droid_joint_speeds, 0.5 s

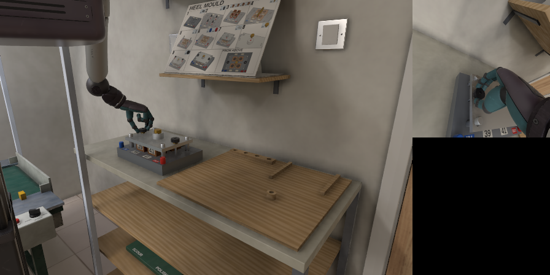R joints -58 87 11 74 83 -53 -27, 407 426 106, 19 -1 -98, 97 -15 19, 23, tips 14 27 124, 24 64 125, 6 66 125, -10 42 57, -22 41 51. Torso joints 977. Base. Camera -9 -557 380, 58 76 -29, 80 -60 -1

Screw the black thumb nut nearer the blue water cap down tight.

[0.01, 0.35, 0.29, -0.94, 0.67, -0.75, -0.07, 0.91, 0.000, 0.000, 0.000, 0.000, 0.000, 0.000, 0.000, 0.000, 0.000, 0.000, 0.000, 0.000, 0.000, 0.000, 0.000, 0.000, 0.000, 0.000, 0.000]
